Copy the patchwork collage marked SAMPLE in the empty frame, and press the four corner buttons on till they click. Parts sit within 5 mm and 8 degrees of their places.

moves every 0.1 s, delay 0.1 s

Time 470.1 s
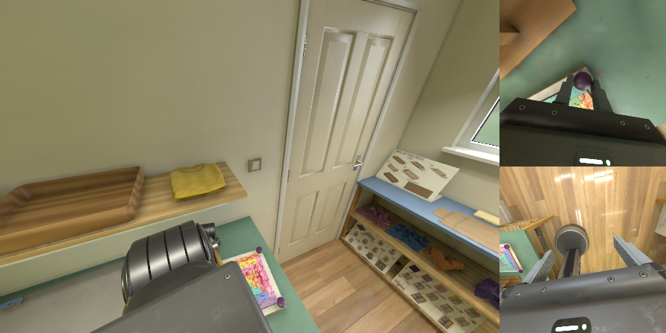C528 R623598216500600500549500413110e622521155 L454698375500600500542500591033e470650299 E561528

L500506500
L500506500
L500507500
L500507500
L500507500
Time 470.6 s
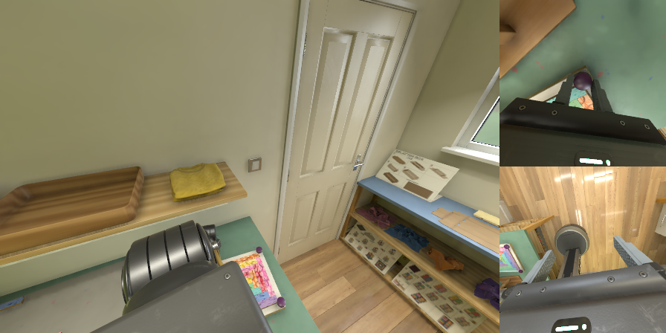C528 R623598216500600500549500413110e622521156 L454701376500600500542500591033e470650300 E561528

L500507500
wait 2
L500503500
L500499500
hold
L500498500
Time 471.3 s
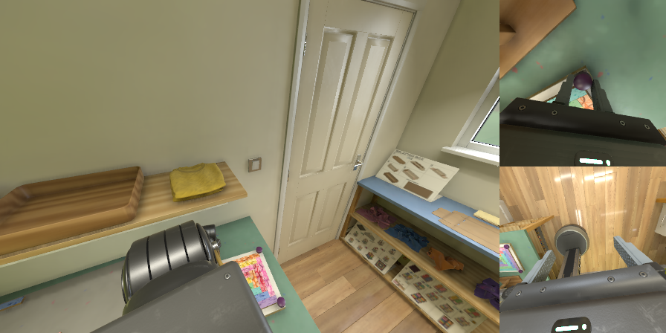C528 R623598216500600500549500413110e622521156 L454700375500600500542500591033e470650299 E561528

hold
hold
hold
L500498500500500500510
hold
hold
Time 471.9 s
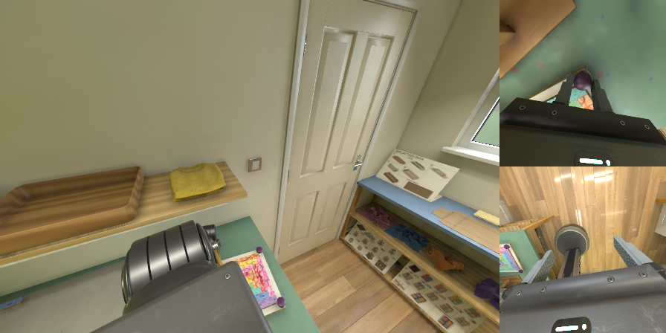C528 R623598215500600500549500413110e622521155 L454700375500600500542500591034e470650299 E561528

hold
L500500500
L500494500
L501487500
L508480500
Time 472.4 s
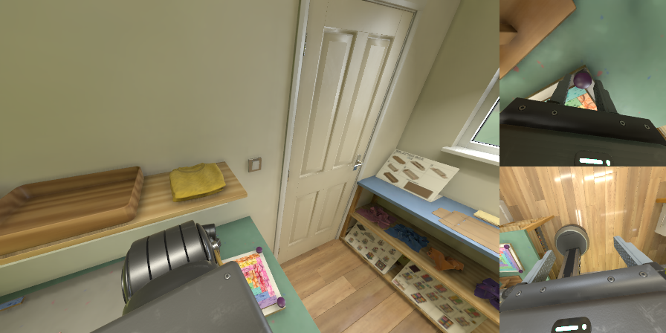C528 R623598215500600500549500413110e622521155 L454698375500600500542500591043e470650299 E561528

L518478501500498500500
L533483502500496500500
L545489503500493500500
L553492503500492500500
L554492504500491499500
